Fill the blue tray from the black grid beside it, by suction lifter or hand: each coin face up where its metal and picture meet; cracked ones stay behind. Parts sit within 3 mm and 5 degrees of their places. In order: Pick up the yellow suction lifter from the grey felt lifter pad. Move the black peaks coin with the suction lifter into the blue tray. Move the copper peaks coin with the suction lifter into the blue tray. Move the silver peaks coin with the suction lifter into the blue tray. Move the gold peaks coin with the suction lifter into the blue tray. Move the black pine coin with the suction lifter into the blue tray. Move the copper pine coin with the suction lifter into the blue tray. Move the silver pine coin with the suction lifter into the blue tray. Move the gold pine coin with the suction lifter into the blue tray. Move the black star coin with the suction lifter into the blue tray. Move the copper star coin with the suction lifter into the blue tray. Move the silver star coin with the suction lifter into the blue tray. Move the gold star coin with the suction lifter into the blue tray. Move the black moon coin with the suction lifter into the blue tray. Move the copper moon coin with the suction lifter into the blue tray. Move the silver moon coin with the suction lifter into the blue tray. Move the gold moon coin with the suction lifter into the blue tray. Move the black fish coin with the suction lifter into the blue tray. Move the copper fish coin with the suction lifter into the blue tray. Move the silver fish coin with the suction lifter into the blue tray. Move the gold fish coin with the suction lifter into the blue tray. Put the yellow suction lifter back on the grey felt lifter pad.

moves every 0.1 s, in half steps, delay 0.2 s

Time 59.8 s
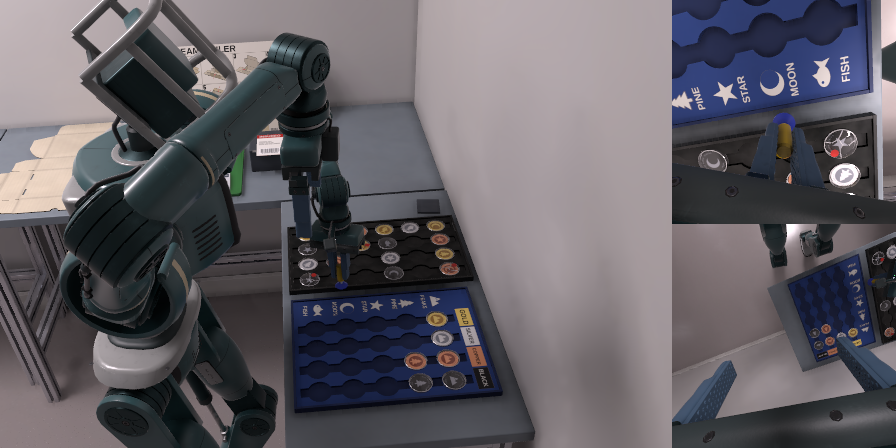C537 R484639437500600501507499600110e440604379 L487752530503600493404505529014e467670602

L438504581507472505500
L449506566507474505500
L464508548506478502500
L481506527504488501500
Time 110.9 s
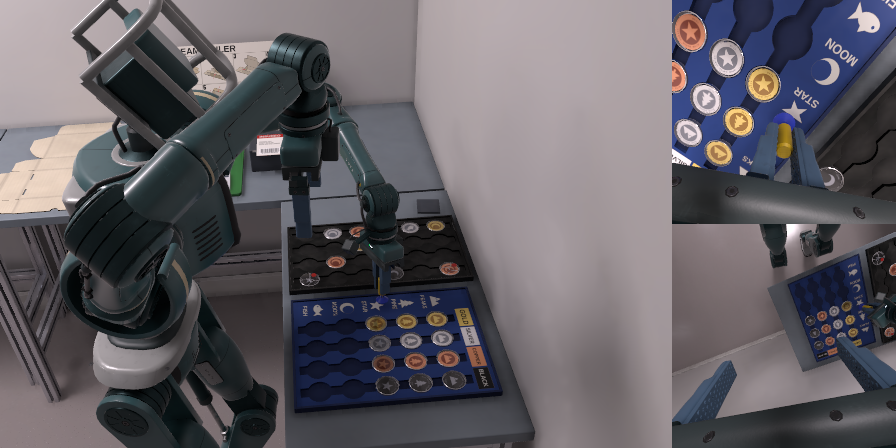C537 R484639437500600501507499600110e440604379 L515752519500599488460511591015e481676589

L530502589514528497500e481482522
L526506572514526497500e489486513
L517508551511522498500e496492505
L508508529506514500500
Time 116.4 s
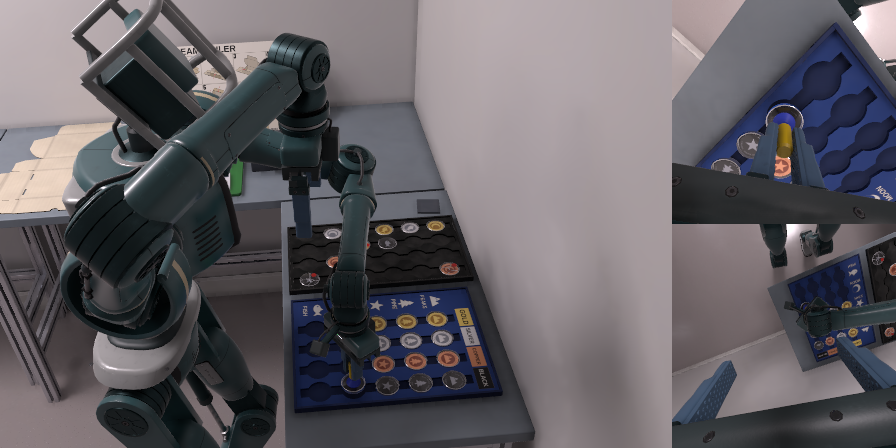C537 R484639437500600501507499600110e440604379 L497754457500600500441500581015e499685531

L500514500
L500514500
L500512500498500499500
L499504502487500499500
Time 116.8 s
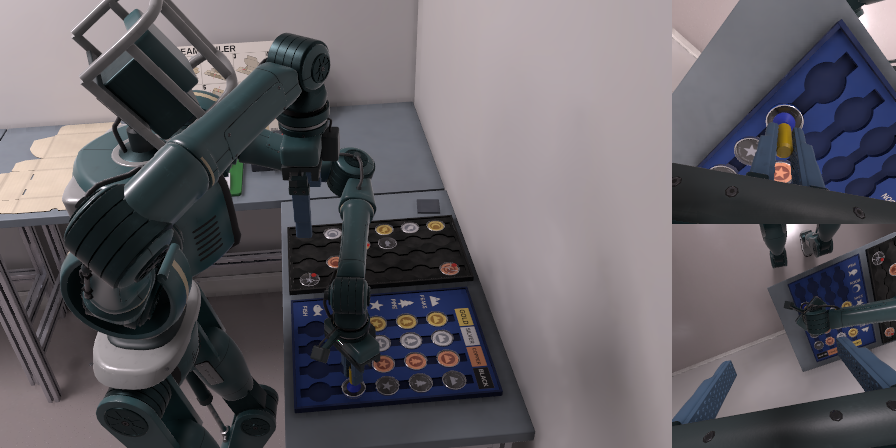C537 R484639437500600501507499600110e440604379 L497757457500600501441500581015e499686530

L500502506477500498500
L499502508471500497500
L499502508470500499500
L500504506480500501500
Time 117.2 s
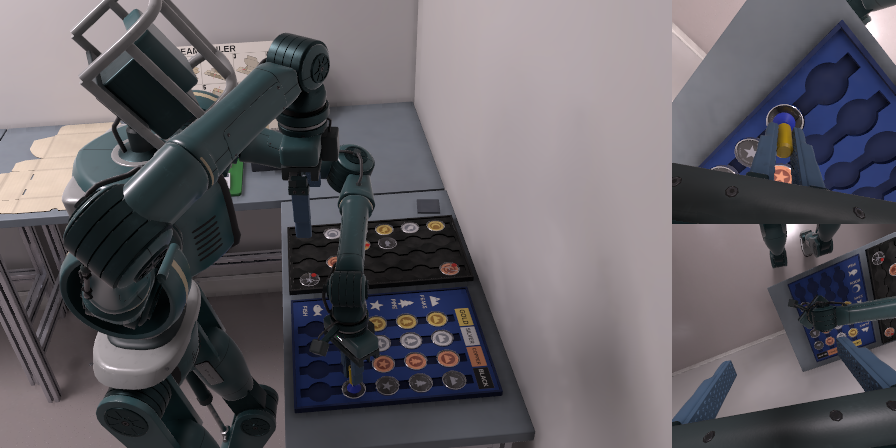C537 R484639437500600501507499600110e440604379 L497757458502599487441512580015e499688539

hold
L499504502500500500500
hold
L499502502
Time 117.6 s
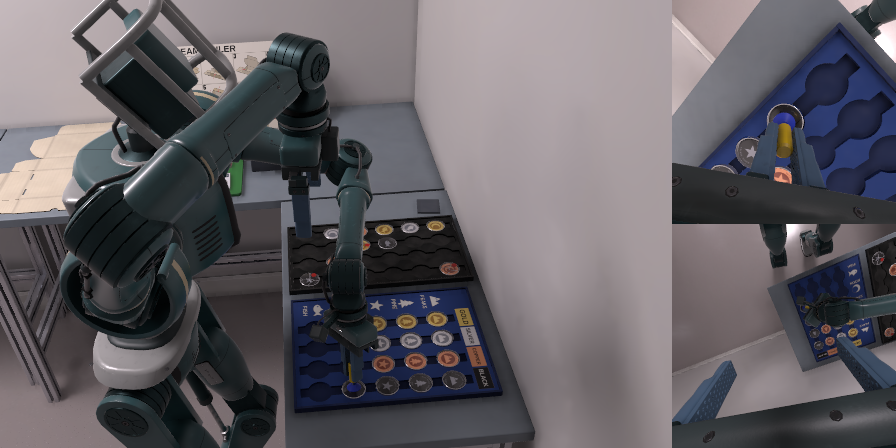C537 R484639437500600501507499600110e440604379 L497757458502597478441519579015e498689545

L499496502
L499488504
L498484521503506499500
L496486543505514498500
L493490572505520498500
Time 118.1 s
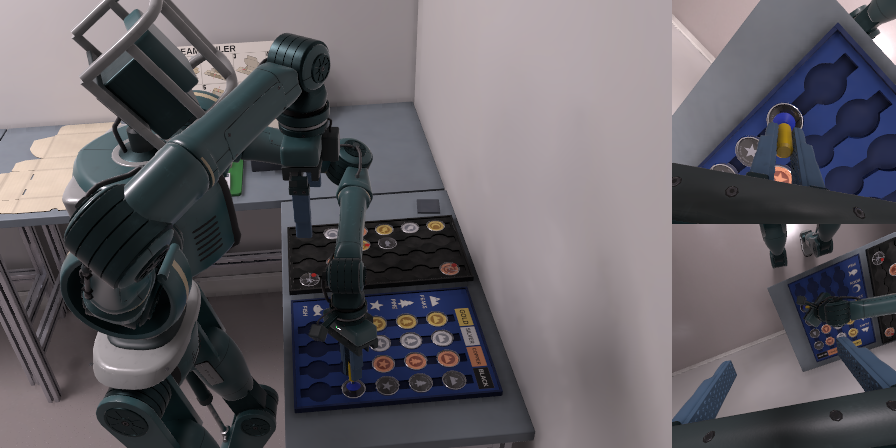C537 R484639437500600501507499600110e440604379 L496755459502598478442519579015e498688546

L492494593507522498500
L491494606509522499500
L489496612509522499500
L488496613509522499500
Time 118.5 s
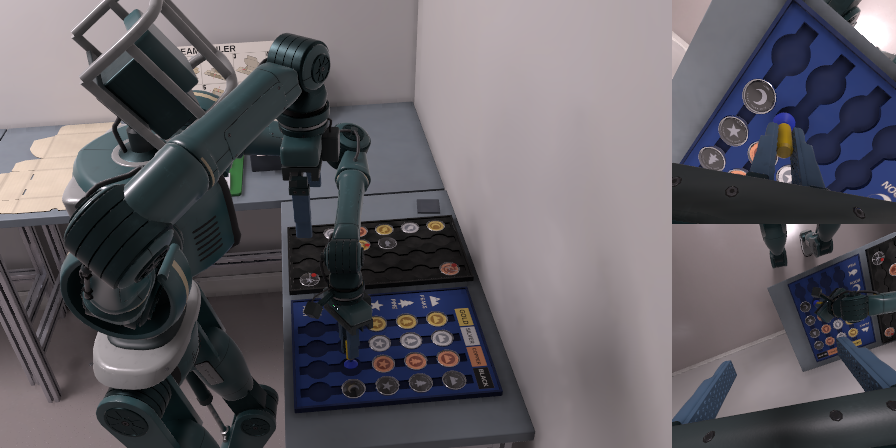C537 R484639437500600501507499600110e440604379 L495753475501598482454516587015e496683562

L490498614509522499500
L490498614509522499500e453466589
L490500614509522499500
L491500612507522498500
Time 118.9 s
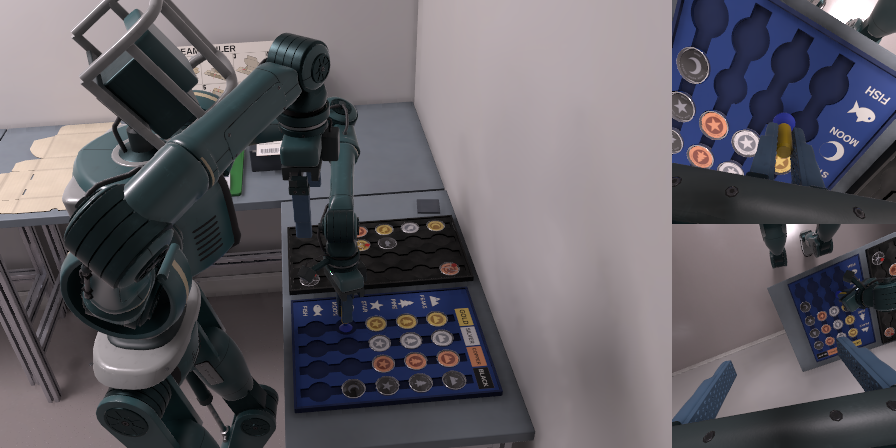C537 R484639437500600501507499600110e440604379 L493753499499599487469512594015e487677582

L490500614507522498500
L490500614509522499500
L488504613509520499500
L490504610509520499500
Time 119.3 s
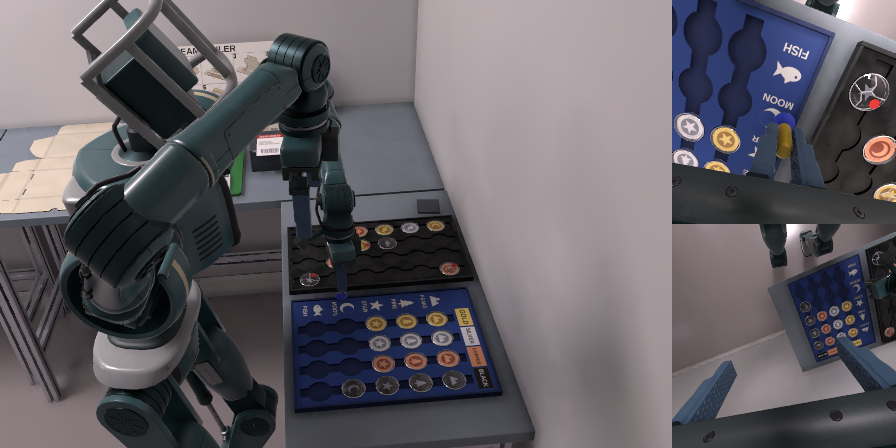C537 R484639437500600501507499600110e440604379 L490752527499600493487507599015e471672599

L491504601509522499500
L494506581509522499500
L497508559507518498500
L498506532
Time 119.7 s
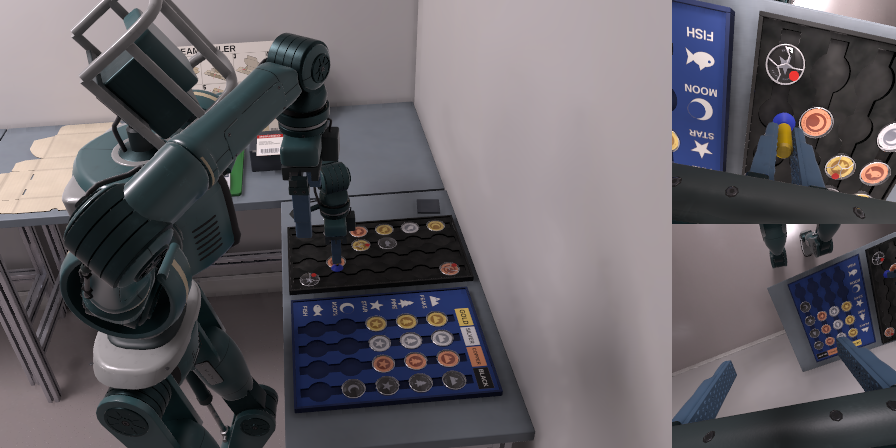C537 R484639437500600501507499600110e440604379 L489753546499600498500502600015e454669609

hold
L500500500
hold
L500502500
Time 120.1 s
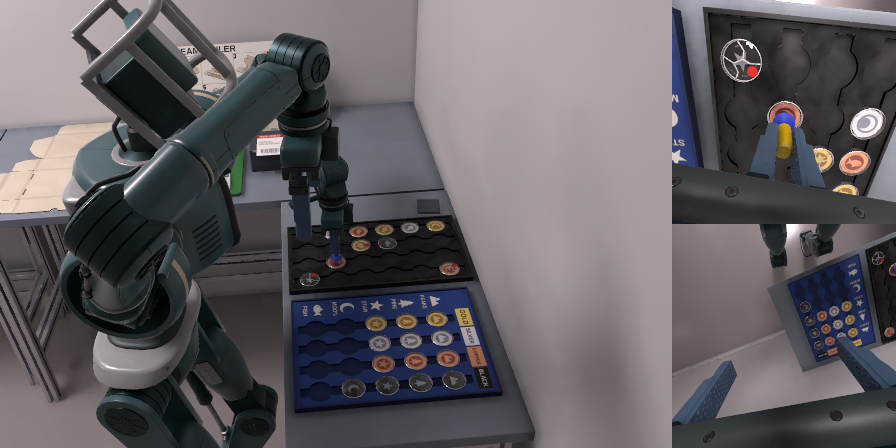C537 R484639437500600501507499600110e440604379 L488754552500600500506500600015e451669610

L499510502
L499518502
L499518502
L500514500
hold
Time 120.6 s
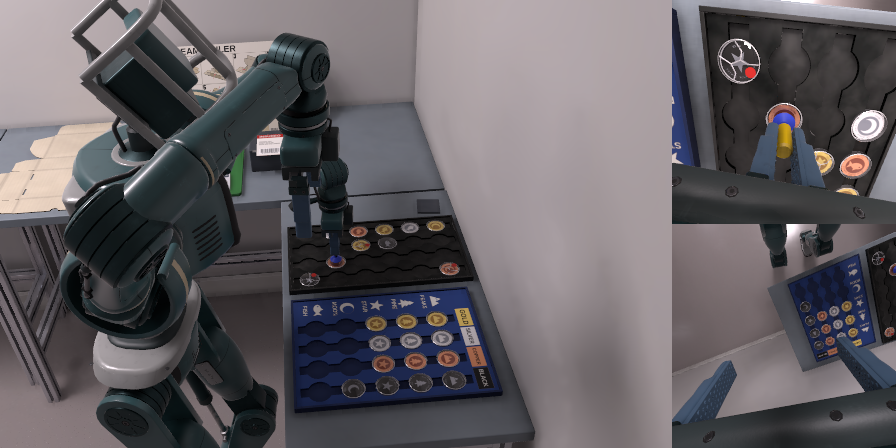C537 R484639437500600501507499600110e440604379 L488757552500600500506500600015e452669610

hold
L500504500
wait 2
L500502500
L500500500
L500498500
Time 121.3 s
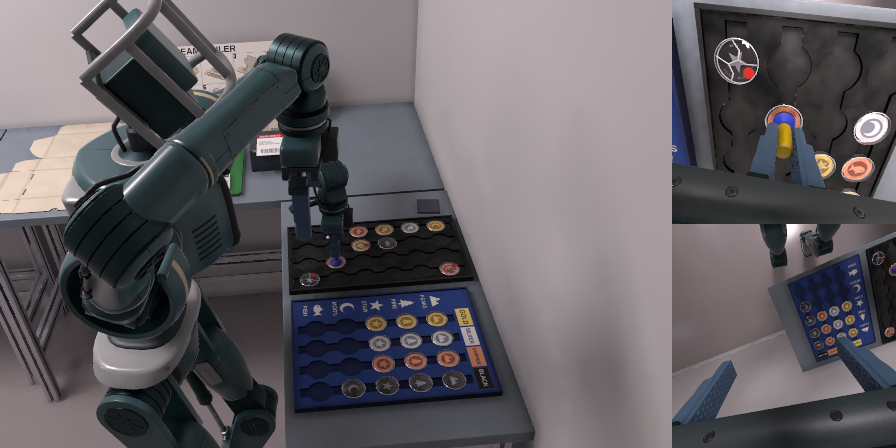C537 R484639437500600501507499600110e440604379 L488757552500600500506500600015e452670610

L500494500
L500486500
L501482496
L501482481500494500500
L502486462500486500500e536496486
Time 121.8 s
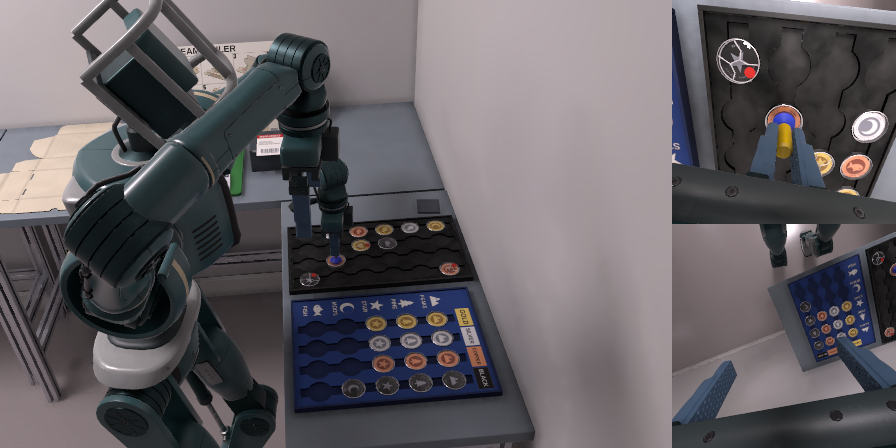C537 R484639437500600501507499600110e440604379 L488755551500600500506500600015e451669610

L505490438500482500500
L508492419500480500500
L508492407500478500500
L510492403498478499500
